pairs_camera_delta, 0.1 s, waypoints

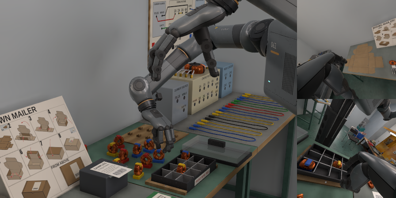R 50 166 1590, 1 98 21, 63 15 -76, 28, tips 17 25 123, 26 69 125, 6 69 125, -13 40 66. L 70 -54 888, -1 96 27, 99 -2 14, 96, tips 17 13 122, 29 -106 123, 6 -107 125, -18 -107 121. Base. Camera 687, 1 -96 -27

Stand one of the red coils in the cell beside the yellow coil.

R: position x=-65 y=-7 z=+32 rotation rx=-1.0 ry=+21.1 rz=+5.8 grip=+1 thumb thumb_x=+0 thumb_y=+0 thumb_z=+0 index index_x=+0 index_y=+0 index_z=+0 middle middle_x=+0 middle_y=+0 middle_z=+0 ring ring_x=+0 ring_y=+0 ring_z=+1 | L: position x=+0 y=+1 z=+0 | base forward=+0 left=+0 turn_left=+0.1
